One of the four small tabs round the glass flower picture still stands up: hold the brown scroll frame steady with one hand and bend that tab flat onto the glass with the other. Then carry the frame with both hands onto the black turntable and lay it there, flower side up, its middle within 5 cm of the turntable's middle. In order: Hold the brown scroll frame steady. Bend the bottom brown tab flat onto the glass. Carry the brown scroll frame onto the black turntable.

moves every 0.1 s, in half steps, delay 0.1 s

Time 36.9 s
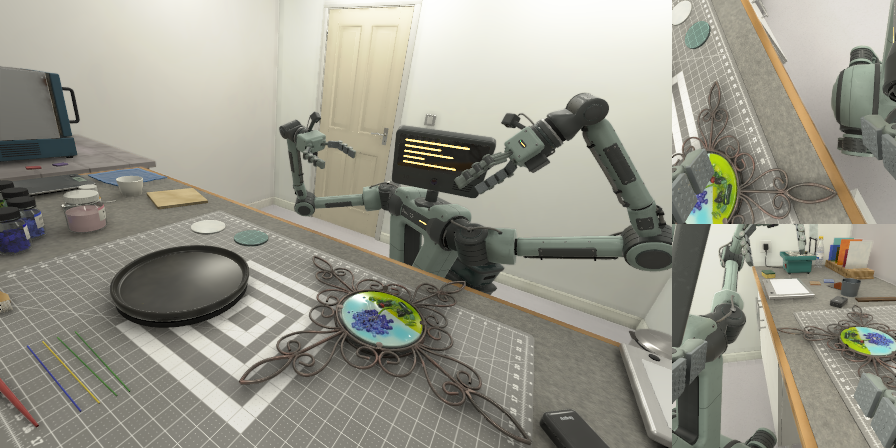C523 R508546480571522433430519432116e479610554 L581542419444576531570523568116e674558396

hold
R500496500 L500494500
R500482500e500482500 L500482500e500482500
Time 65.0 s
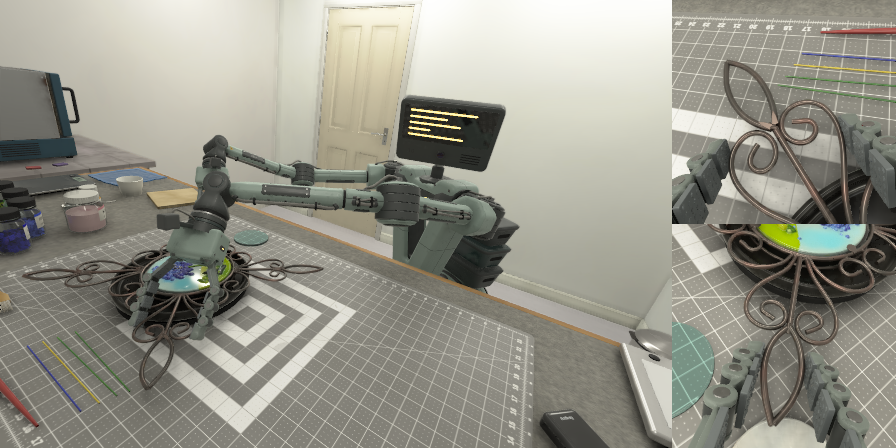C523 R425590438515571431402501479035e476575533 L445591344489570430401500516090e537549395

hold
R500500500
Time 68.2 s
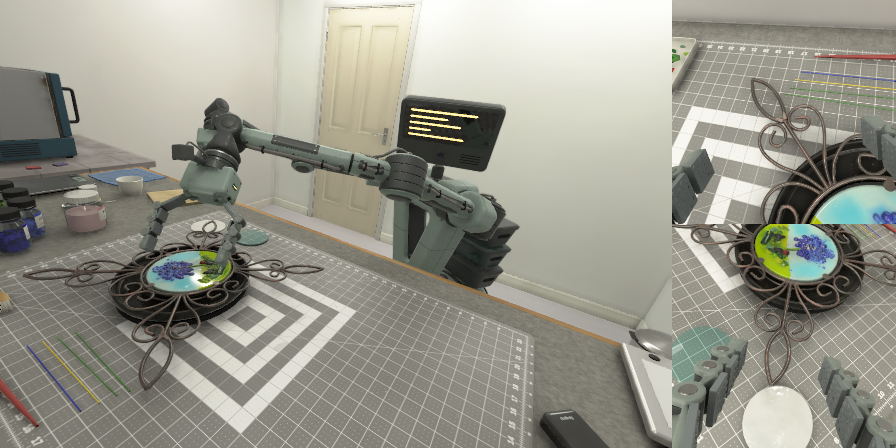C523 R422565450515571431402501480063e476560535 L447567356489570430401500516116e538536400

hold
hold
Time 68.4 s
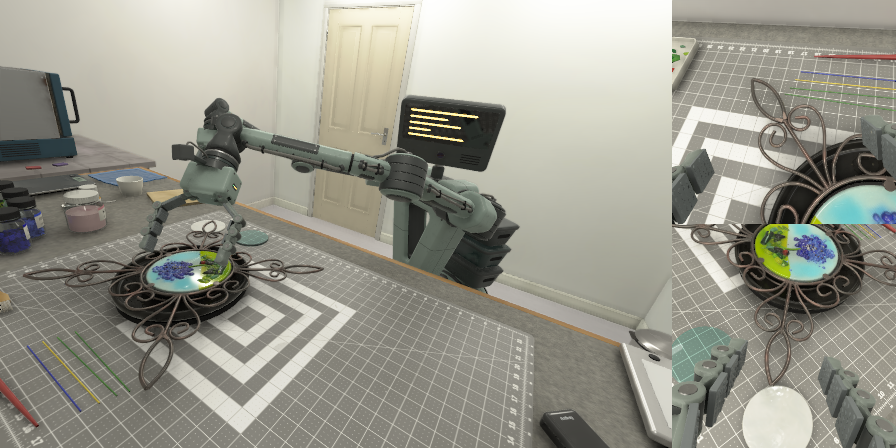C523 R422565450515571431402501480063e476560535 L447567356489570430401500516116e538536400

done
